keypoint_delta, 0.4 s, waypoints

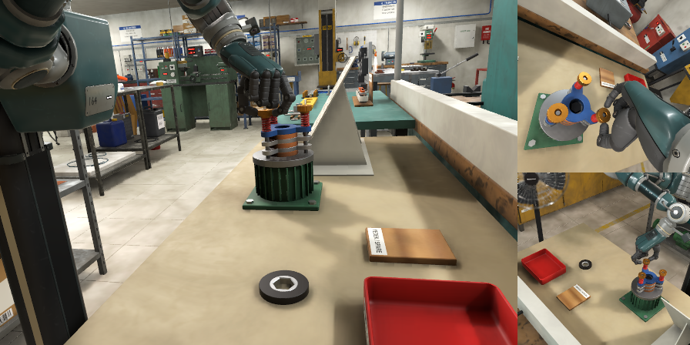R 6 97 678, -1 100 0, 78 0 -62, 16, tips 10 25 107, 18 68 107, 6 45 63, -10 42 56, -22 41 51. Base. Camera 264, -2 28 96, 100 7 0

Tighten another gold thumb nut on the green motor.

R500486500494501505504501497t506495500i499504500m500499509r500498506l501498505 B500500500
